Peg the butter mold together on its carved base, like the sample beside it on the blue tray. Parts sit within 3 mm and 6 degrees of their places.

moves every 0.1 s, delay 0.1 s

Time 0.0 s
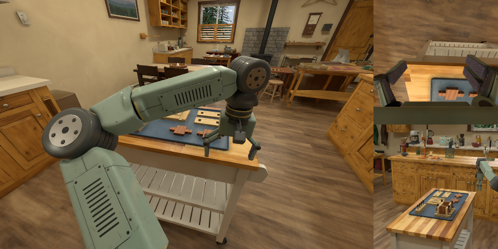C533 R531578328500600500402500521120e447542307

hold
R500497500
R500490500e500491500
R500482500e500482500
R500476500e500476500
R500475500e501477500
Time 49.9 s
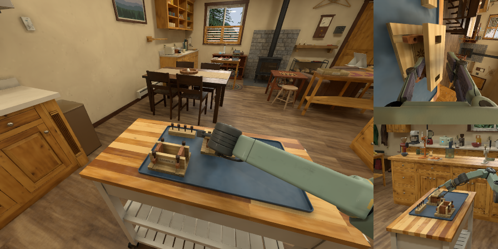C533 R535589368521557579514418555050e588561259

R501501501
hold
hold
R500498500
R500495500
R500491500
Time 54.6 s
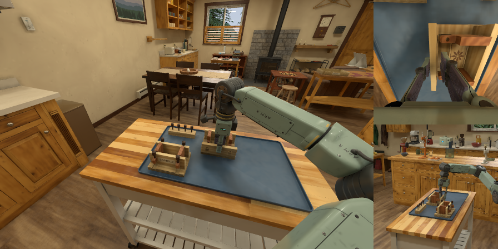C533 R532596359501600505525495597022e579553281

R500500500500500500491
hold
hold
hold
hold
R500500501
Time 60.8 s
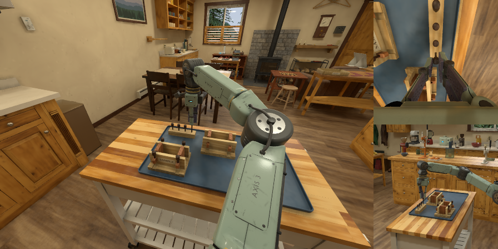C533 R506583396500600500525500597013e545546317

R522470477
R529479469
R534490464
R537498461
R538502460
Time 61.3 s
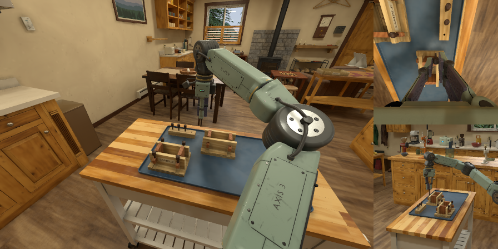C532 R519571381500600501525499597013e559541302

R538502461
R537502464
R536504467
R532508477
R527511488
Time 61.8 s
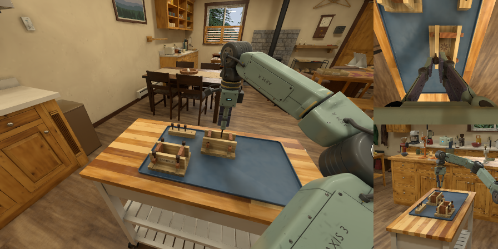C532 R538573362500600501525499597013e574544283

R518512496
R509512499
R503509501
R502506501
hold
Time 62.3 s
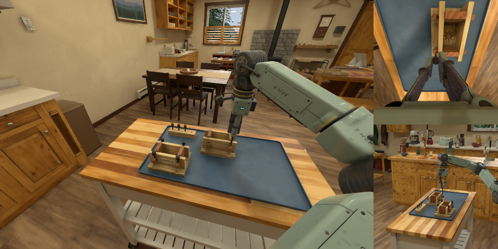C532 R545578360500600500525500597013e577547281

hold
hold
R499500501
R499501502
R499503502
R500504502
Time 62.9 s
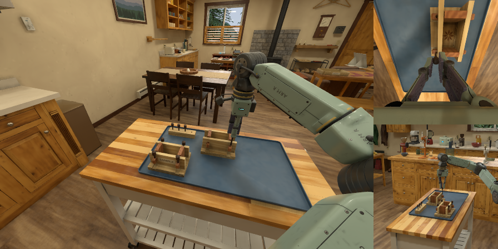C533 R545579361500600500525500597013e577547281

R500505501
R500505501
R500504500
hold
R500501500
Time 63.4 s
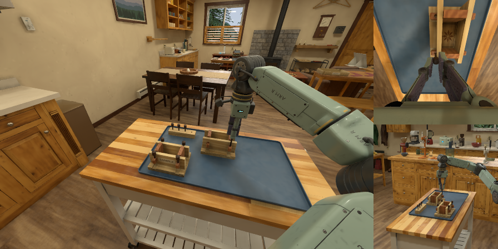C533 R545581361500600500525500597013e577548281

hold
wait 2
R500503500
R500507500
R500511500
R500513500
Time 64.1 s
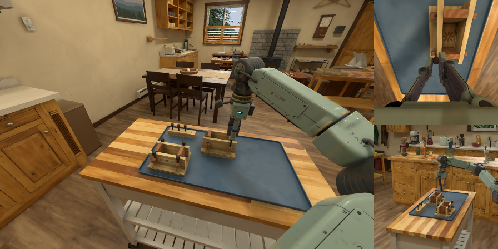C532 R545583361500600500525500597013e578550281

R500511500
R500507500
hold
hold
R500501500500500500510
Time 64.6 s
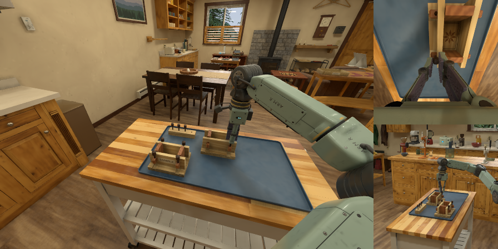C532 R545587361500600500525500597013e579551281

R500501500500500500509
hold
hold
R500499500
R499495500
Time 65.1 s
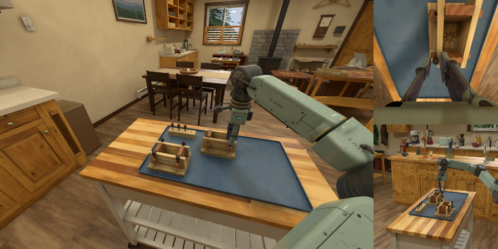C532 R545587361500600500525500597022e579551281

R498491502
R491488507
R482488514500500500508
R471491522
R462497529
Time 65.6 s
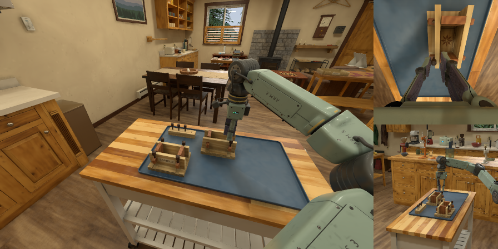C532 R540582365500600500525500597026e574548288

R458500532
R457500533
R458500532
R458501532
R463503528
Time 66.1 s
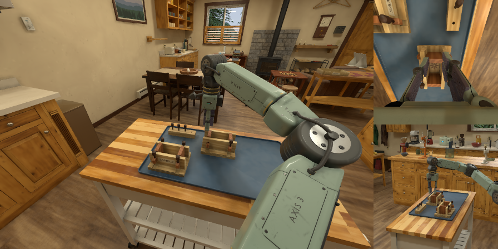C532 R518582382500600500525500597030e557547308

R467505525
R473506521
R477507518
R480508516
R481507514
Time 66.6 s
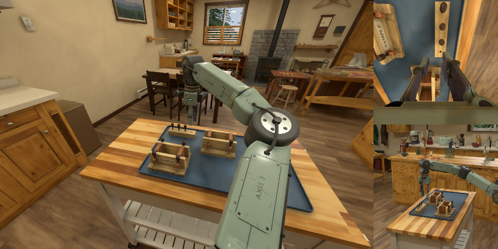C532 R502585394500600500525500597030e543548319

R486505511
R491503507
R495501503
R499500501
hold
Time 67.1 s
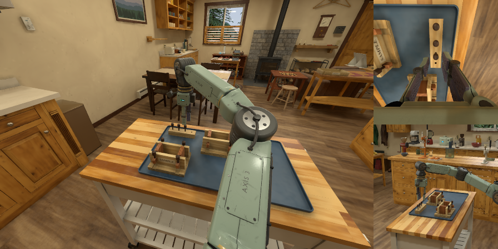C532 R497587398500600500525500597030e539549322

hold
R500504500
R500508500
R500512500
R500513500
R500511500
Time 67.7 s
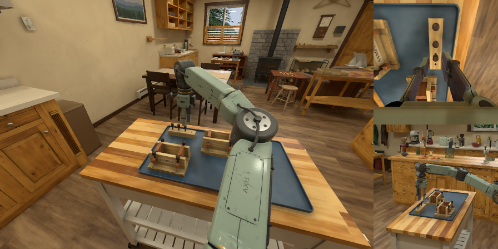C532 R497590398500600500525500597030e540551322

R501506500
R501502500
R500501500
R499500500500500500479
hold
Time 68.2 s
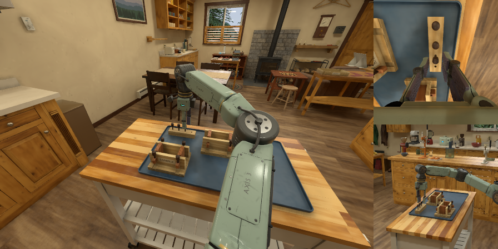C532 R497593398500600500525500597030e541552322

R500500500
hold
hold
hold
R500499500
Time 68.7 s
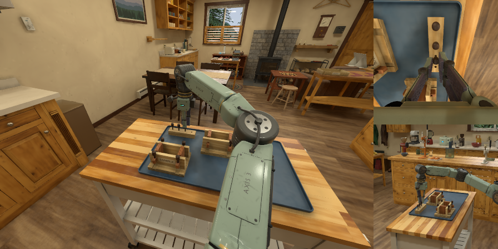C532 R497593398500600500525500597013e541552322

R500496500500500500495
R500491500500500500504
R500481500
R501471498
R505464491
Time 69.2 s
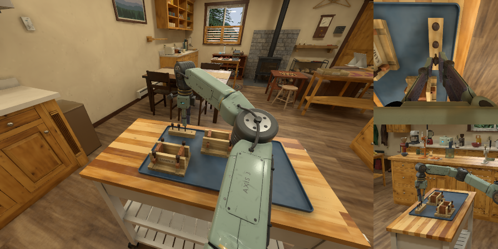C533 R497587398500600500525500597013e539549322

R510463483
R517471473
R522480464
R525491458
R527498456
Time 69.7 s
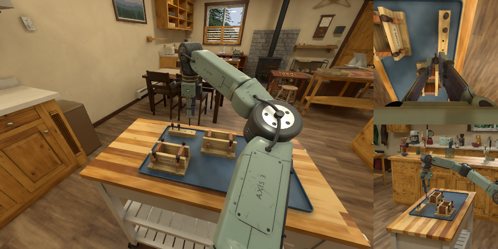C532 R505572385500600501525499597013e551541310

R529503457
R528505463
R527508474
R525511484
R517512494
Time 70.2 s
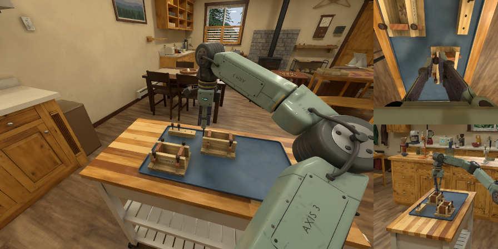C532 R519574367500600501525499597013e567543294

R509512500
R503509502
R501506501
hold
hold
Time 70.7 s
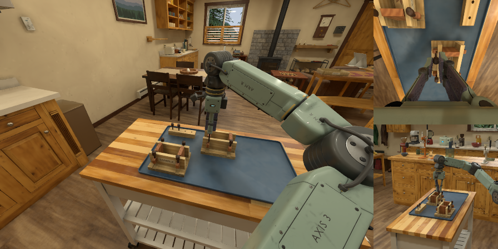C533 R523579366500600500525500597013e569545293

hold
R500501501
R499501502
R499503502
R499504502
R499505501
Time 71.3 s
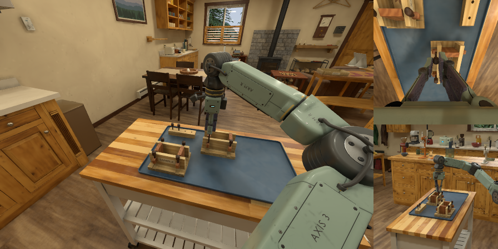C533 R522580367500600500525500597013e569546294

R500505501
R500504501
R500503500
hold
hold
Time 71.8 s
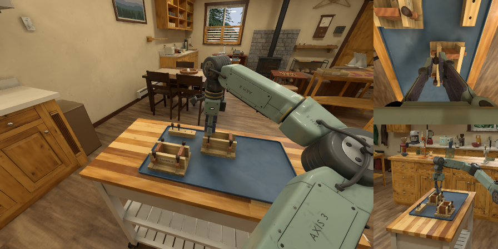C533 R522582367500600500525500597013e569547294

hold
R500503500
R500507500
R500511500
R500513500
R500510500
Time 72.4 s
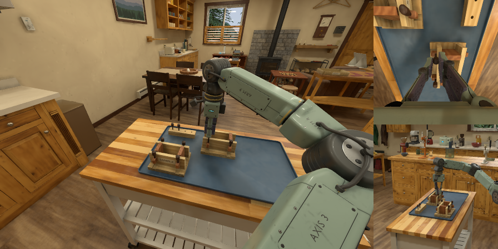C533 R522585367500600500525500597013e570549294

R500506500
R500503500
hold
hold
R500502501500500500510
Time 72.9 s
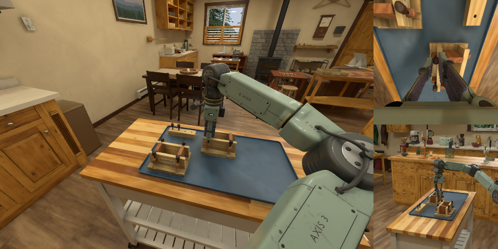C532 R522587367500600500525500597013e571549294

R500502501500500500509
R500501500
hold
R500497500
R500494500
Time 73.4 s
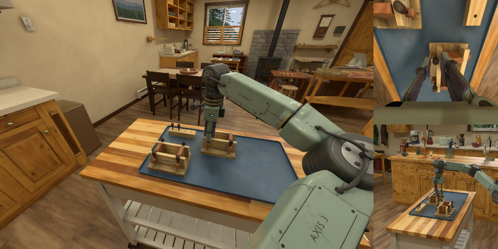C532 R522587367500600500525500597022e571549294

R496490503
R490487509
R481488518500500500508
R473493528
R466498534
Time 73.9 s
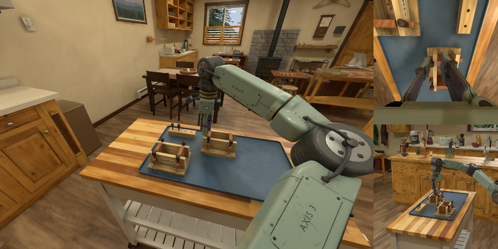C532 R515582374500600500525500597028e563546302

R463500536
R465501534
R468503531
R471505529
R476507524
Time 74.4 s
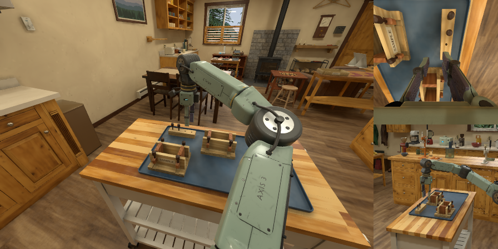C533 R497583392500600499525501597030e543547318

R480508520
R483508517
R486507514
R490505510
R495503505
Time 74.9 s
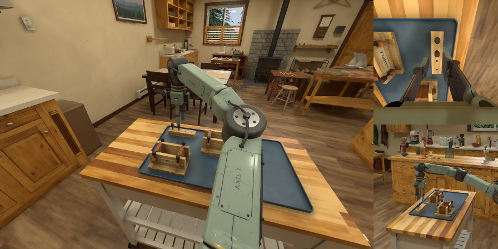C533 R489587400500600500525500597030e532549325

R498501502
hold
hold
R500503500
R500507500
R500512500
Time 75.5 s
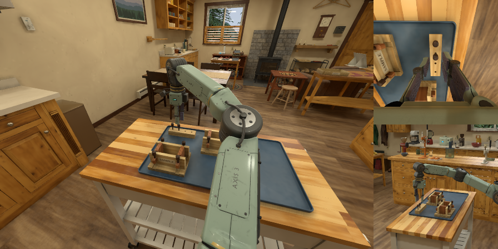C532 R488588401500600500525500597030e532550325

R500514501
R500511500
R500506500
R500502500
hold
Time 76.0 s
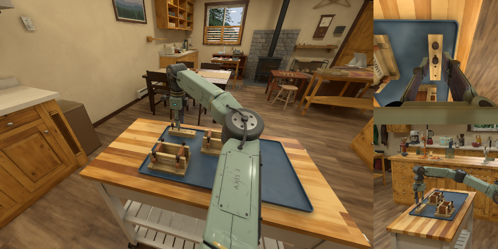C532 R488593401500600500525500597030e534552325

R500500500500500500479
hold
hold
hold
hold
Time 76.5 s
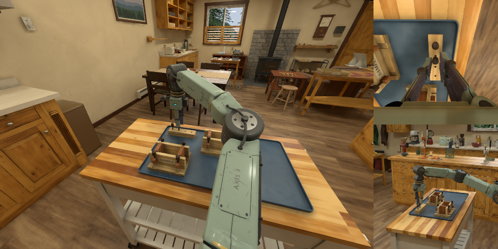C533 R488593401500600500525500597013e534552325

hold
R500499500
R500496500500500500495
R500491500500500500504
R500481500
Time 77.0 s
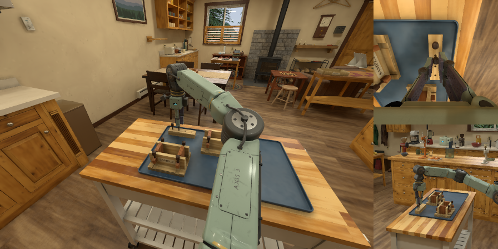C533 R488591401500600500525500597013e533551325

R502472499
R508465497
R517464495
R529469492
R539480489
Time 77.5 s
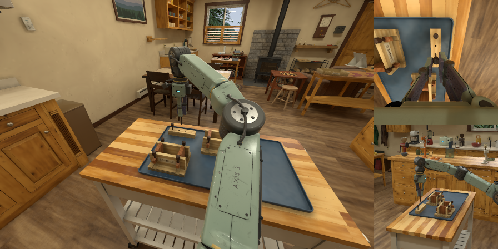C532 R495574399500600501525499597013e533544322

R547491486
R550498485
R549502485
R545505486
R536507489
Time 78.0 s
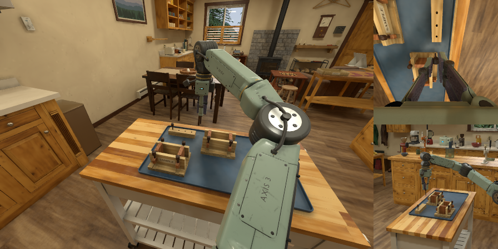C532 R520573391500600501525499597013e551543311

R527510491
R517512493
R508512495
R502508497
R500505499
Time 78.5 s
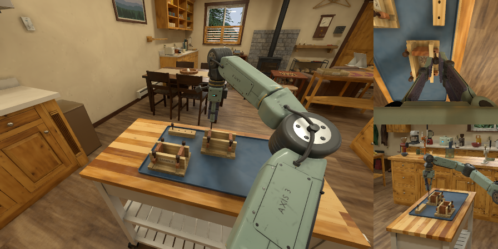C533 R528578387500600500525500597013e558546307

hold
hold
hold
R499500500
R498501499
R498503499
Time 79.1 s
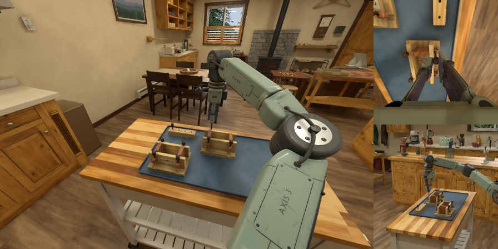C533 R528579387500600500525500597013e558546307

R498504499
R499505500
R500505500
R500504500
hold
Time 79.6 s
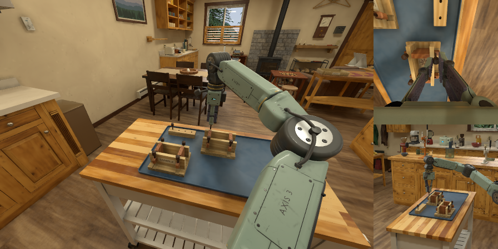C533 R527581387500600500525500597013e559547307

R500501500
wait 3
R500503500
R500507500
R500512500
R500513500
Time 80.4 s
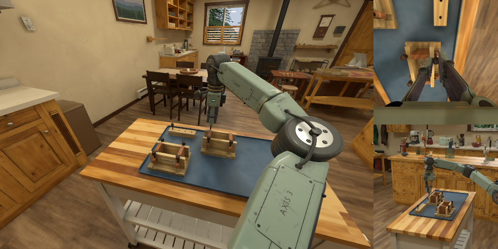C532 R527583387500600500525500597013e560549306

R500510500
R500506500
R500503500
hold
hold
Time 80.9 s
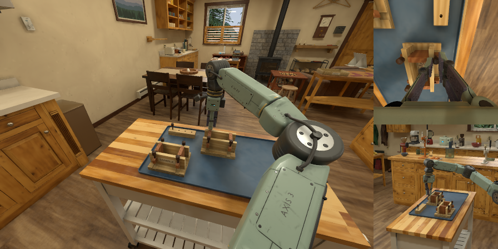C532 R527587387500600500525500597013e561550306

R500501500500500500510
R500501500500500500509
hold
hold
R500498500
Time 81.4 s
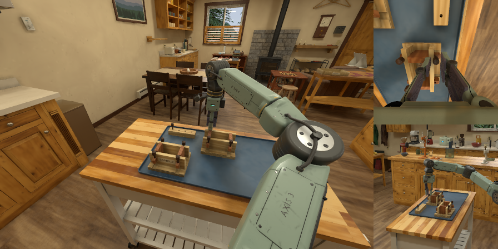C532 R527587387500600500525500597022e561550306

R500494500
R494489502
R485486504
R473488509500500500508
R461494513
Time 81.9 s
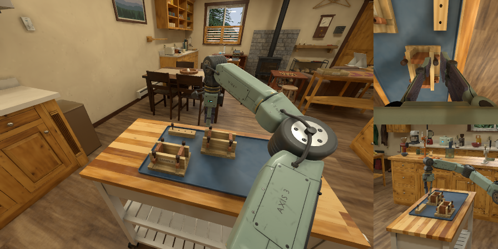C532 R521582389500600501525500597022e556548310

R453499515
R449501516
R451501516500500500500
R454502515
R460504513
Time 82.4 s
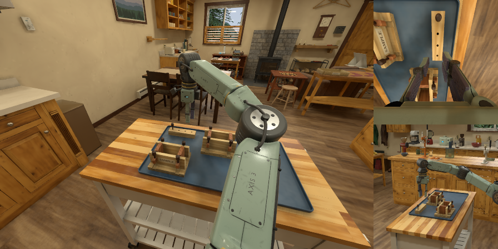C533 R496582397500600500525500597030e538547322

R468507511
R472508510
R476508508
R480507506
R486505505
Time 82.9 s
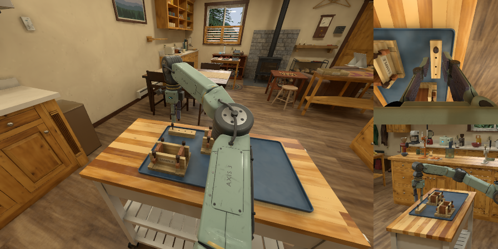C533 R482586402500600500525500597030e526550327

R492503503
hold
hold
hold
R500503500
R500507500
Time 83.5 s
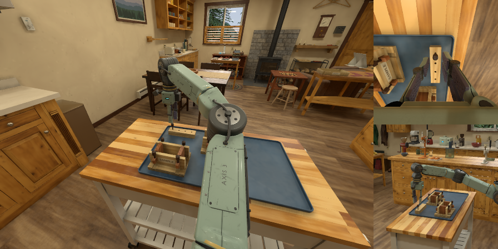C532 R480587403500600500525500597030e524550328

R500512500
R500514499
R500511499
R501506500500500500479
R500502500
